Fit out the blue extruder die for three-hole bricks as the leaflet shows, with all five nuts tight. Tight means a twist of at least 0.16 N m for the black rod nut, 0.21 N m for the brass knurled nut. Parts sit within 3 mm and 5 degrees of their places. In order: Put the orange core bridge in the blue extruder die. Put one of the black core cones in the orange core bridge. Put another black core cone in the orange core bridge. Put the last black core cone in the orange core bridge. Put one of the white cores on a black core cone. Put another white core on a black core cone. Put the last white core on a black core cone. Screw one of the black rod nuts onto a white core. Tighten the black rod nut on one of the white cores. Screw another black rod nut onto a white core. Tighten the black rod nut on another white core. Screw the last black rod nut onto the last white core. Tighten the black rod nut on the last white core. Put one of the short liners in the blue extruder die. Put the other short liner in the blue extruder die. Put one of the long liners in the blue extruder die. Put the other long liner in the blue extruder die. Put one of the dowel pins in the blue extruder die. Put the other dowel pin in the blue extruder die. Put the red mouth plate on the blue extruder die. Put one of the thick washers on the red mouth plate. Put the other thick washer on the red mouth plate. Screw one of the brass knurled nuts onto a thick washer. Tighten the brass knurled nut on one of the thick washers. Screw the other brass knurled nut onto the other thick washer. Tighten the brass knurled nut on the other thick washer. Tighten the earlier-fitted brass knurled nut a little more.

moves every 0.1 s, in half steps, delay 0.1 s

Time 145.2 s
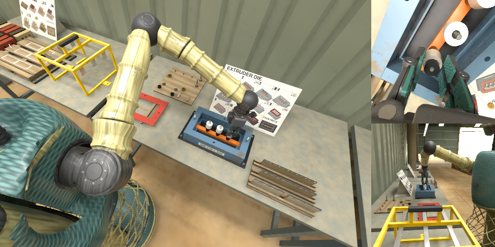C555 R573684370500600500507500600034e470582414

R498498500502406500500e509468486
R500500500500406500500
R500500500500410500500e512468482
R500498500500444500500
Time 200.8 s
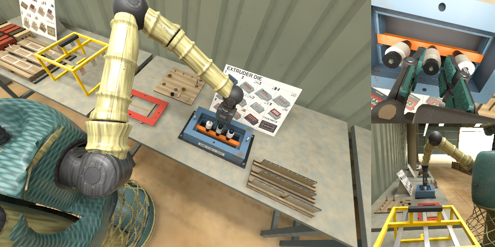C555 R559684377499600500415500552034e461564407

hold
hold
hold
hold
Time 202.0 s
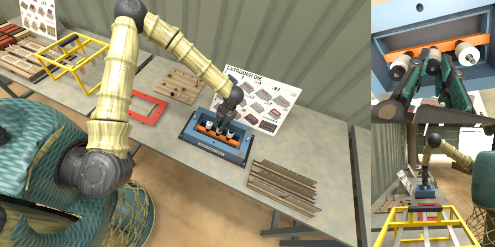C555 R559684376500600500444500583022e459568409

R496500501500504500514
hold
hold
hold
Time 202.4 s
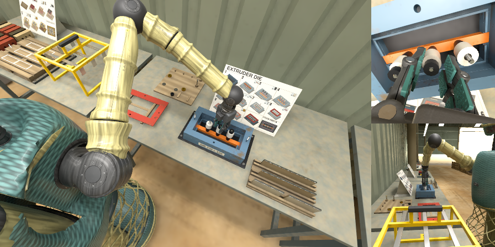C555 R559684377500600500445500584036e459569410

R500496500
R500484500
R498466502500498500500
R492442507500492500500e470476489
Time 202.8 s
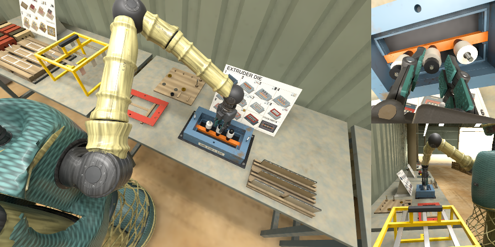C555 R559681377500600500445500583036e457567409

R485426515500482498500e454468484
R465440538500456498500e438466483
R444466560500432500503e428470481
R438492573498422500500e432476482
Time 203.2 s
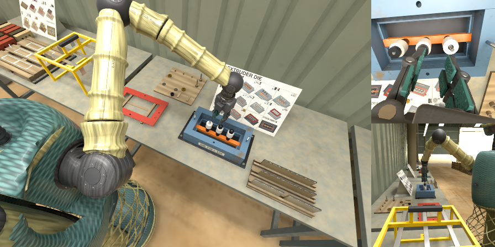C555 R554670383501600501427500568036e449561406

R438504573498422500500e458442458
R438510571500420502500e494404431
R438508569502418502500e515394419
R436510572502416500500e539394412
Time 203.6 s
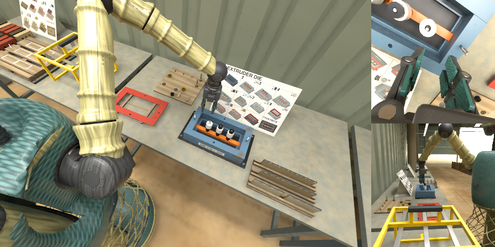C555 R539671400500600500400500508039e440544393

R430514581502412500500e562400409
R429516585502410500503e552436435
R429522585502408502500e529474471
R427528583500408502500e518494494
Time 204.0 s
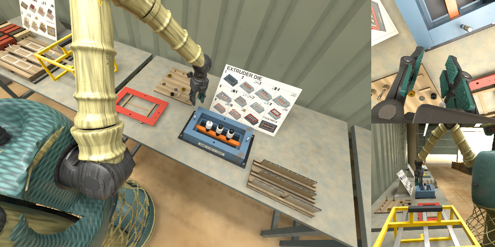C555 R524675418500600500417500444042e449530380

R427534583500410500500
R428538581502412500500
R430542577502412502500
R432542578502412502500
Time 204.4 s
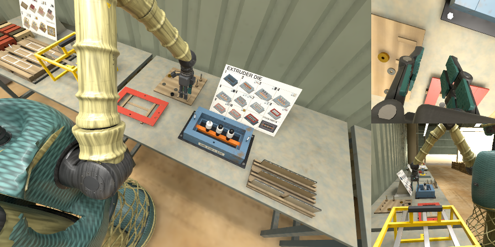C555 R508683435501600500471500404042e452532383

R432542578500414502500
R438540571500422500503
R447534558502434500500
R460526545502448502500
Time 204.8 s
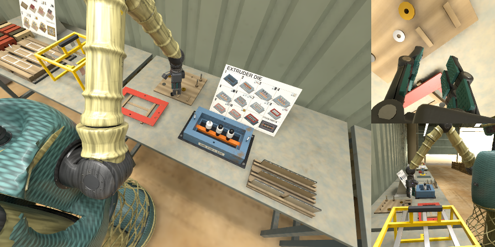C555 R496691449501600500524499403045e455537387

R473516529502464502500
R485510515502480500500
hold
hold
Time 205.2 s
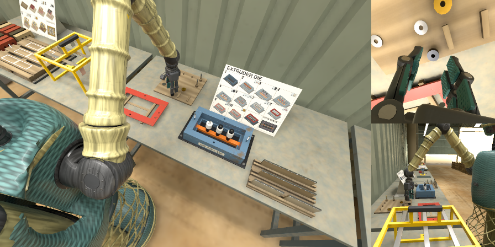C555 R491694455500600500546500411045e458540390

R500500500
hold
R500500500
hold
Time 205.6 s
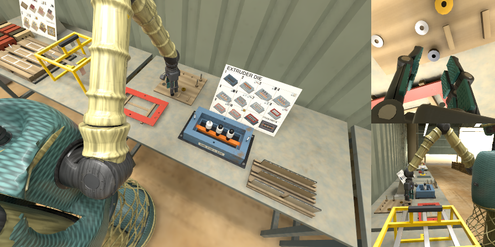C555 R491694455500600501546501411045e458540390

R500498498
hold
hold
R500508500
R500520500498500500500
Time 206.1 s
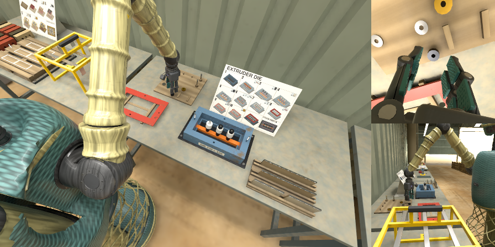C555 R491694455500600501546501411045e458540390

R500534500
R500542500
R500540500
R500530500
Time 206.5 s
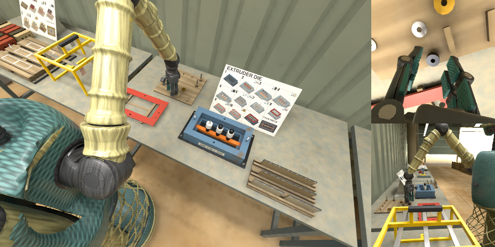C555 R491702455500600500546500411045e460546395

R498518500
R498508500
hold
hold
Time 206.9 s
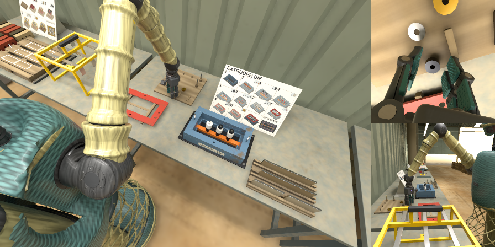C555 R491705455500600500546500411045e460547396

R500502500500500500460
R500502500500500502460
R500502500502500502460
R498504500502500500470
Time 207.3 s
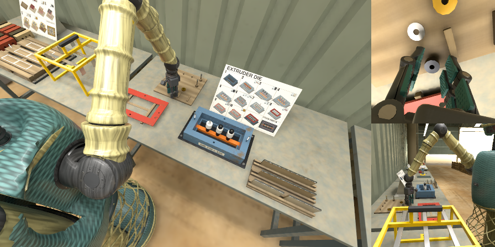C555 R491705455500600500546500411023e460547396

hold
hold
hold
R500504500
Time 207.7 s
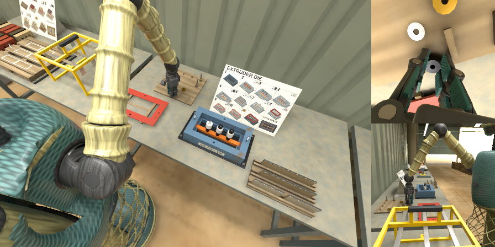C555 R491705455500600500546500411022e460547395

hold
hold
R500488500
R500470498500496500500
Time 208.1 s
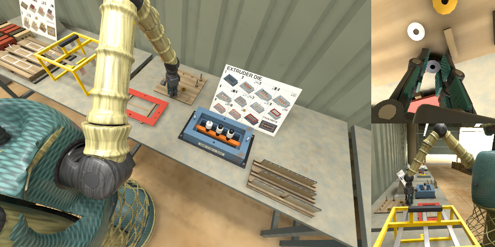C555 R491704455500600500546500411022e460546395

R506442491500486500500
R515422479500472500500
R531422460500444500500
R545438442498420500500
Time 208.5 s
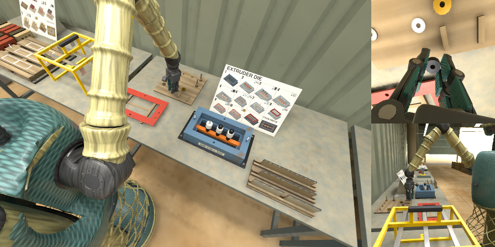C555 R493692452500600501559501419022e461539389

R551454431498408502500
R551464431498406502500
R551468431498404500500
R551468431500404498500
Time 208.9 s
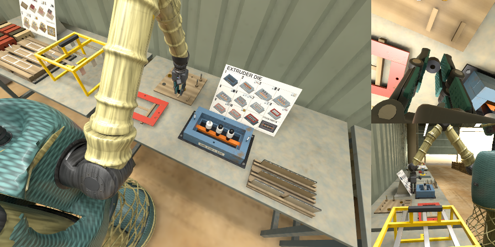C555 R505681436500600500599500484022e486526367

R551470431500406500500
R554470430498404500500
R553474432498404500500
R551476433498404500500
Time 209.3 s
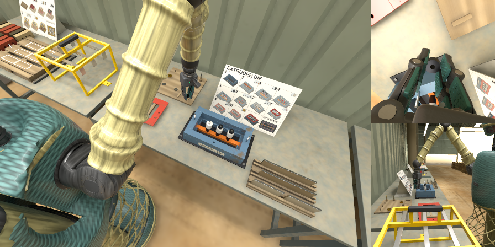C555 R517675421499600501585500553022e508524346

R551480431498404500500
R551482431500406500500
R551486431500406500500
R551490431498406498500
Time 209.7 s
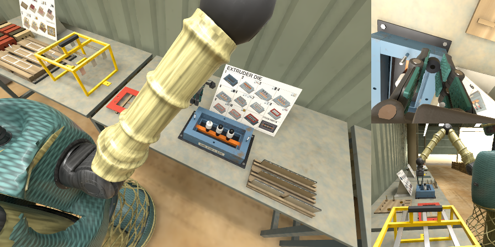C555 R528671406499600501529500596022e529528321

R551494431498404498500
R551496433498406500500
R543498442498420500500e535526422
R537500453498434500500e467466483
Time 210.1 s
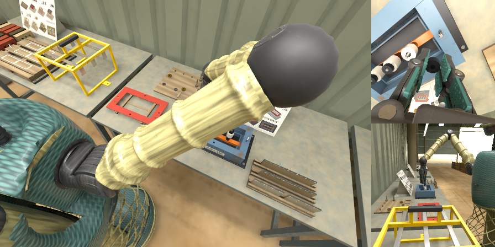C555 R538671392499600501463499593022e543537299

R529500459498440498500e428432522
R520508465498448498500e453458519
R515522468498456498500e498498502
R513526478500472500500e517514497
